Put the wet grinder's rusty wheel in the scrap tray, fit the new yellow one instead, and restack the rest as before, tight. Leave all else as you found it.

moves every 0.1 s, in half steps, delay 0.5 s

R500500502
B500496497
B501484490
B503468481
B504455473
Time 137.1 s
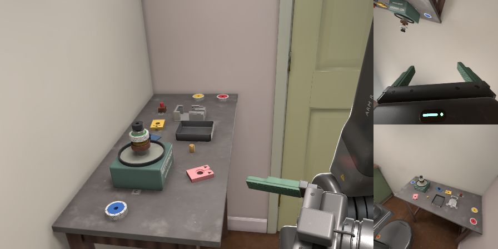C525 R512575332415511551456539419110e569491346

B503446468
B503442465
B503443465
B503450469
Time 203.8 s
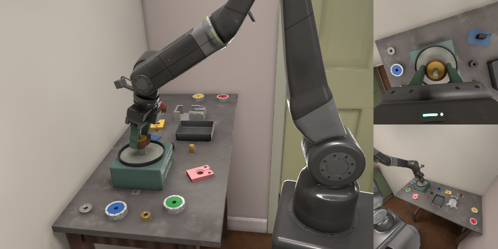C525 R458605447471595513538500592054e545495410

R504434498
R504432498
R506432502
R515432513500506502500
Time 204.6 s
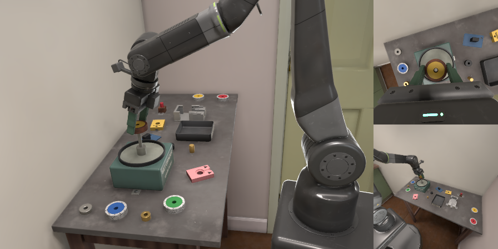C525 R458594447471595513538500592054e551493409

R563516589500518500500
R560524587500518500500
R558530585500520500500
R556538583500520498500
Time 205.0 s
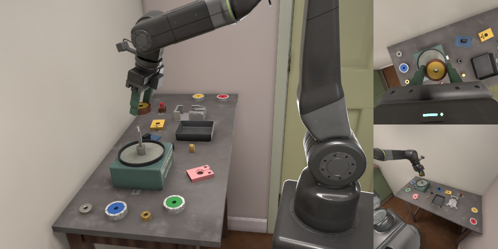C525 R463583454470594515544500590054e557492409

R556544581502518498500
R554548579502518500500
R552554575502520500500
R550560572500520500500
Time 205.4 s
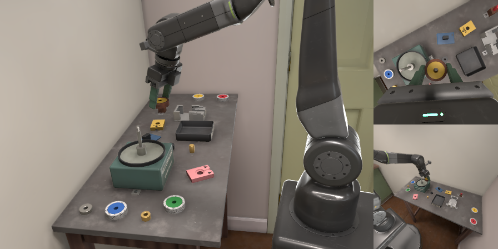C525 R475588473473594518556500583054e558492413

R545568566500518500500
R537576554502518500500
R530578541502516500500
R517566521500510500500
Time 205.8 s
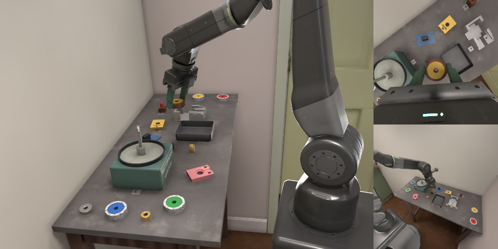C525 R485596488475595521565500576054e555494420

R508546508
R502522500
R502506498
hold
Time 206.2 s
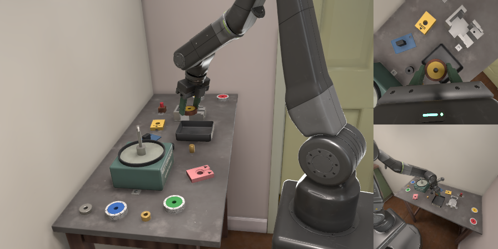C525 R496611505479595525576500564054e549498431

hold
hold
hold
R500496496
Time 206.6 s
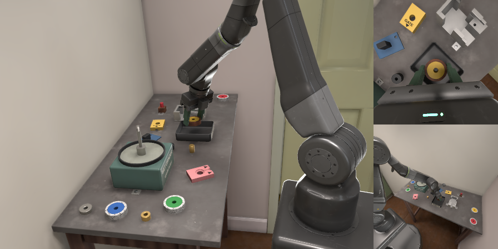C525 R498622508480595526579500561054e544501437

hold
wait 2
R502510498
R504522498
R502536498
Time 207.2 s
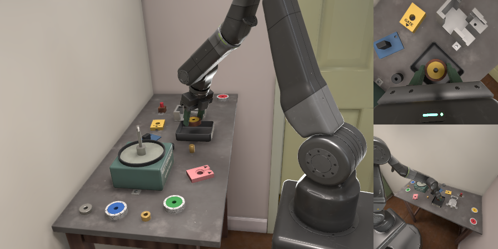C525 R498622508480595526579500561054e544501437

R502540498502502500500
R500534498
R500522498500500500510
R502510498
R502502498
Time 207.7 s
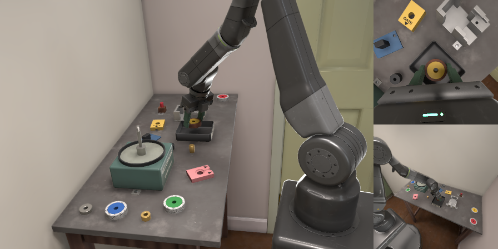C525 R498624508480595526579500561054e542502439

hold
hold
hold
hold
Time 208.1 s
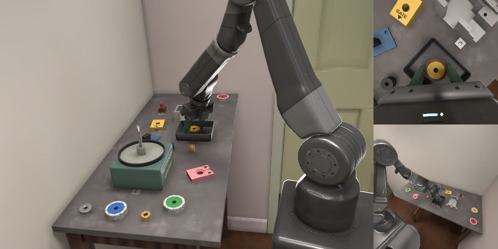C525 R498632508481595526580500560054e539505442

hold
R502480498
R502458500
R502430506502502500500
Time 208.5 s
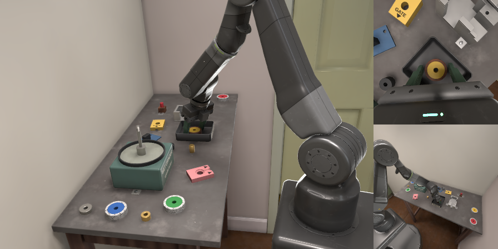C525 R498633508480595526580500561064e538505442

R503414518502506500500
R504410542502508500500
R507422568502508502500
R511442590502510502500
R511458600502510500510
R509472604502508500500
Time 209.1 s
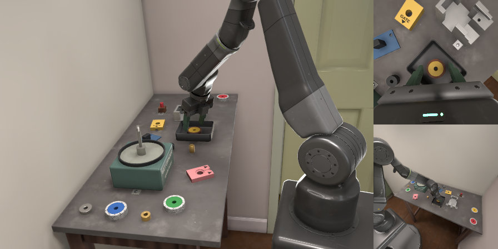C525 R498625509481594526580500560064e542502439

R509484606502508502500
R509494608502510502500
R511500608502510500500
R511506608504510500500
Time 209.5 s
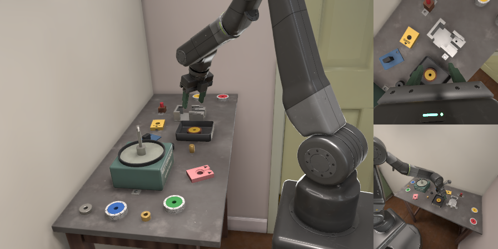C525 R500608522481594529584500555064e547500439

R511510608504510502500
R509516606504510502500
R509522604502508502500
R511530602502508502500
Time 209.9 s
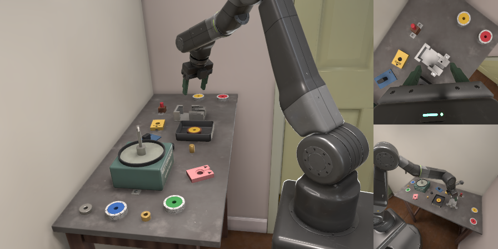C525 R502605545483594531587500549074e545507452

R511536600504510502500
R509546590504510500500
R508554576504508500500
R507552550
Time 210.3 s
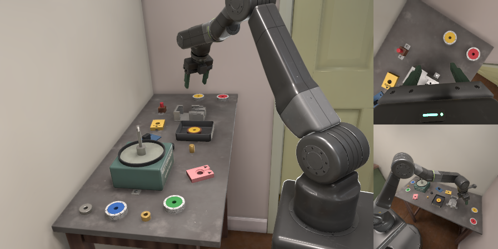C525 R504607568485593533590500543074e541519467

R503540522502502502500
R500520504
hold
hold
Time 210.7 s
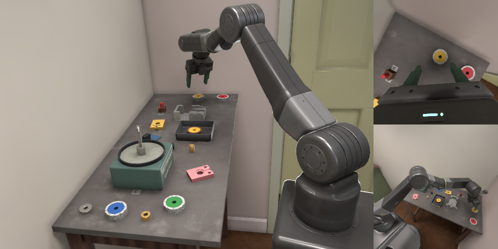C525 R505615590486593535593500537074e538536483

hold
R500516498500500500496
R500532498
R500540498
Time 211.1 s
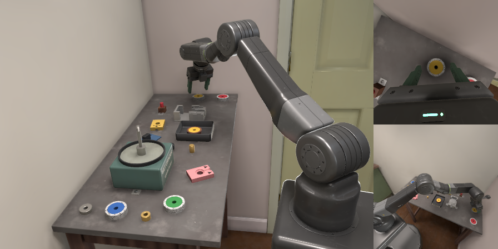C525 R506625597487592536594500535074e537546489

R502532498
R502520496
hold
hold
hold
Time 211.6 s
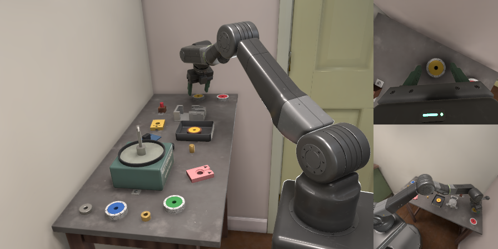C525 R506628597487592536594500535074e537547490

hold
R502498498500500500474
hold
hold
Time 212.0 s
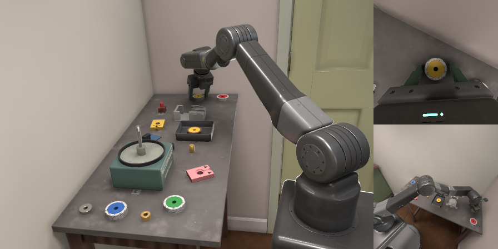C525 R506633597487592536594500535070e536549491

hold
hold
hold
R500486498500498500490
R500468496
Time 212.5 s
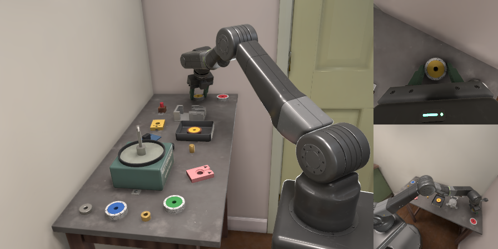C525 R506633597487592536594500535055e536549491

R497444484500496500500
R490424464500490500500
R483416441500484500500
R476422423500482500500
R474434411500484500500
R471442405500484500500
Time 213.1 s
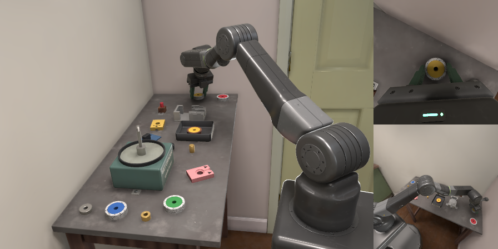C525 R506631597487592536593500536054e537548490

R469448401500482500500
R469452399500482500500
R471456397498484500500
R469458395498484500500
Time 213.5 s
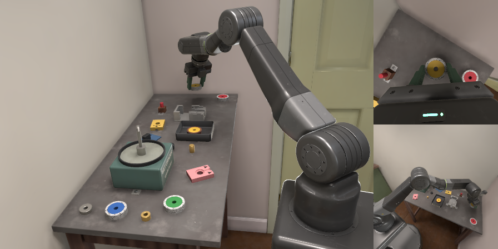C525 R503615586483592535589500545054e538534481

R469462395498482500500
R469464395500482500500
R469466395500482500500
R469468393500482500500
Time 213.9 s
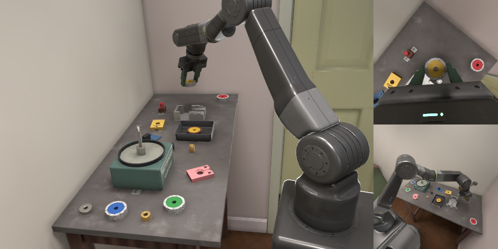C525 R496604566479592533583499555054e540518465

R469470393500484500500
R469472393498484500500
R469474391498482500500
R469474391500482500500
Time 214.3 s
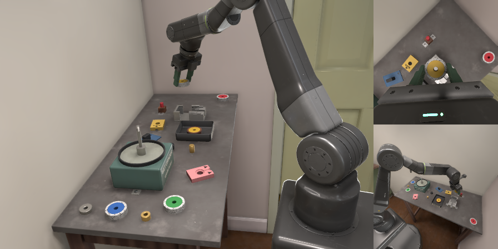C525 R489596544475592529576500565054e542507450

R469476391500482500500
R469478391500482500500
R469480391498484502500
R467482392498484502500
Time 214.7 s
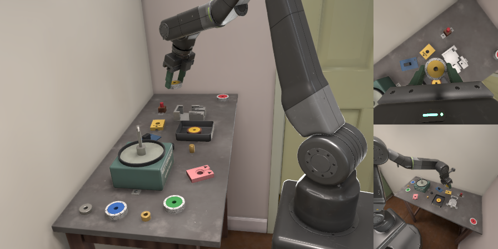C525 R482590522472592526567499574054e546500436

R469486391498482500500
R469488391500482500500
R469490391500482500500
R467496392500484500500
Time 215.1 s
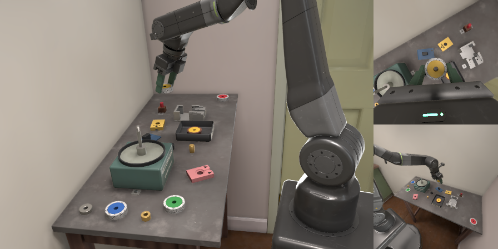C525 R475586499469592523557499582054e551495424

R469502393498484500500
R469510397498486500500
R476520417498490502500
R485528447500494502500
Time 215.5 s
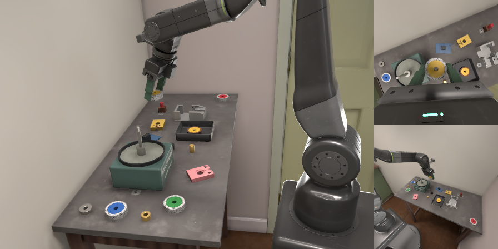C525 R469583479466592519547500588054e556493414

R495524476
R500512492
hold
hold
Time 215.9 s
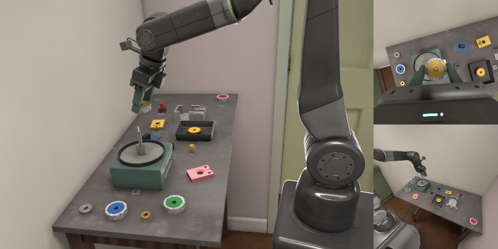C525 R461583454465592514536499593054e558492409

hold
hold
R502500502
R502500504
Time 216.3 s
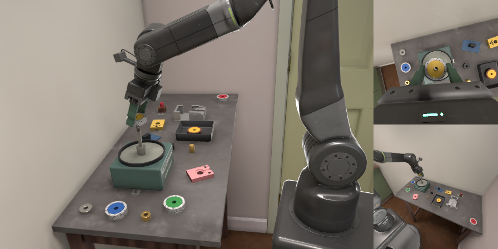C525 R459588447463592513533500594054e556492408

hold
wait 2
R502508500
R502518500
R502522500
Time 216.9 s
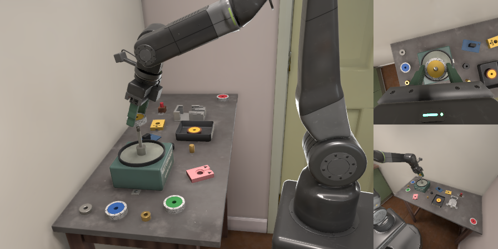C525 R459588447463592513533500594054e556492408

R502522498
R502534498
R502546500
R502554500
R502554500
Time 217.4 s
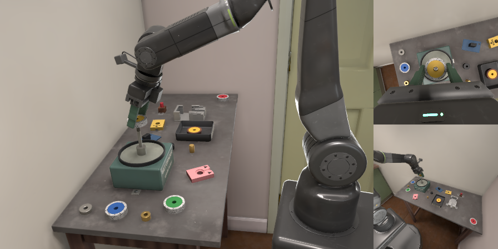C525 R459590447464592513533500594054e555492408

R502544500
R502530500500500500514
R502514500
hold
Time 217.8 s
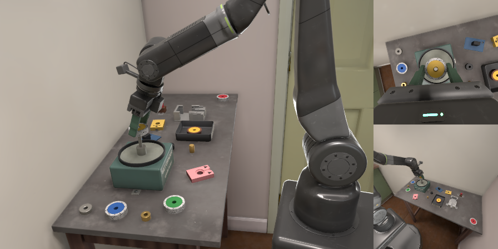C525 R459598447464592513533500594054e551493409

hold
hold
hold
R502480498
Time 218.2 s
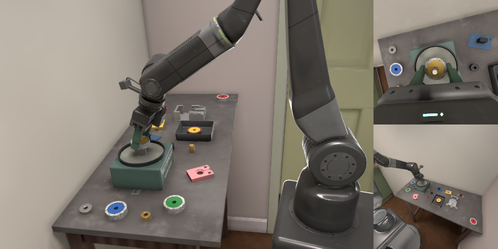C525 R459608447464592513533500594054e545495410

R502456494500498498500
R505430478500492498500
R508418456498486498500
R510428425498484498500
R513452401500484496474
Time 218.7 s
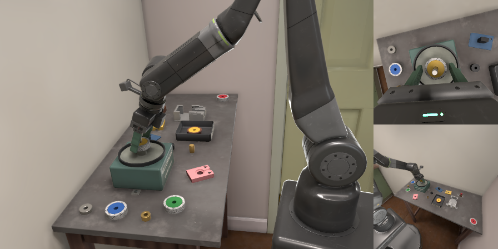C525 R459608447464592513533500594068e545495410

R514482389500484496500
R514510389500482496500
R515538395498482496500
R513562403498482496500
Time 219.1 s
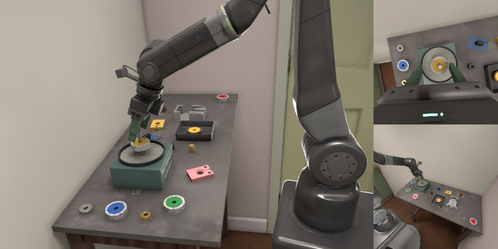C525 R460595442464593511528500596068e554493408

R512582421498484496500
R509596437498484496500
R506604458498482498500
R505604474498484498500
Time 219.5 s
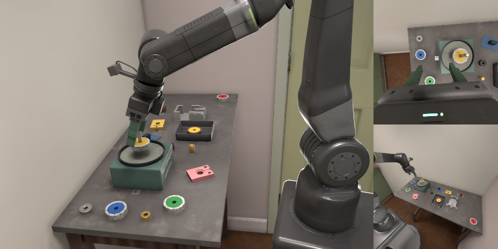C525 R462590420465594507516499599068e562491403

R505584488498490498500
R504558496
R502528500
hold
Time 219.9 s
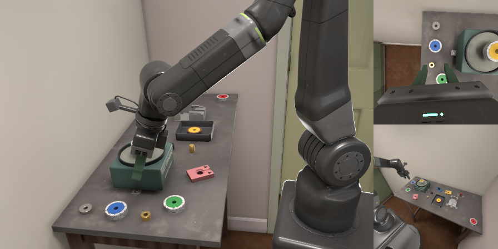C525 R464606403468595502504499600042e555492399

hold
hold
R502514500500500500496
R502532500
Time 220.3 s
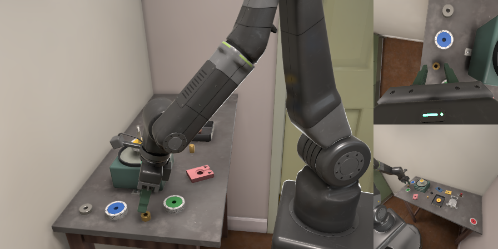C525 R465623399469595499496500600042e541497396

R502538500
R500532500
R502518500
R502506502
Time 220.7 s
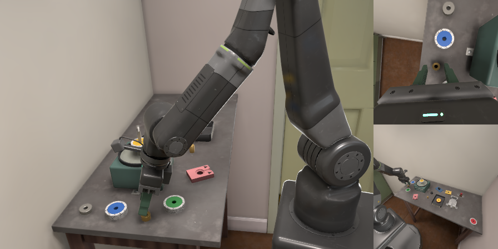C525 R465626399469595499496500600042e540497395

hold
hold
hold
hold
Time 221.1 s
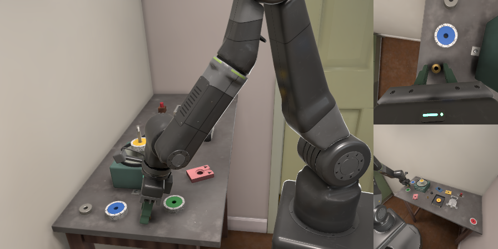C525 R465633399469595499496500600038e534500394

R502500500500500500474
hold
hold
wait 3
R502488502500500500490
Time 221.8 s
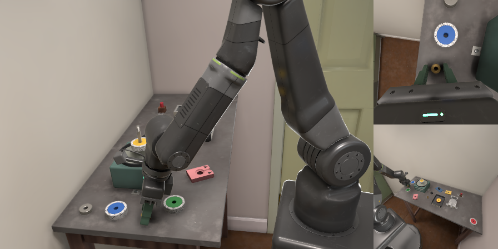C525 R465633399469595499496500600038e533500394

R502470502
R500444506500506502500
R499420518500512500500
R498404532500516500500
R496402548500516500500
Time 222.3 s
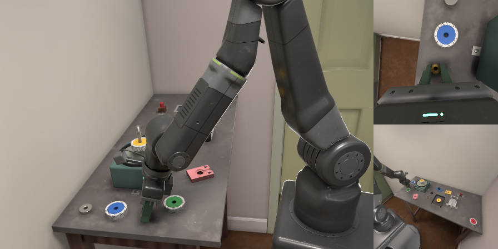C525 R465634399469595499496500600023e533500394

R495406560500518500500
R492414571500518500500
R490420579502518500500
R490426583502518500500
